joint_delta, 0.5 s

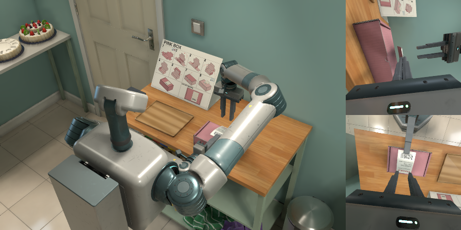R joints 109 11 -115 76 113 -75 59, 681 -27 195, 0 0 -100, 0 100 0, 34. L joints 44 14 -91 115 -47 -99 -8, 598 -25 117, 100 0 -1, 1 0 100, 0. Torso joints 711. Base. Camera -467 -660 1301, 59 49 -64, 61 -79 -5

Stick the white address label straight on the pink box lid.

R446488484475467537494500 L492502497477494516520499 B500500500
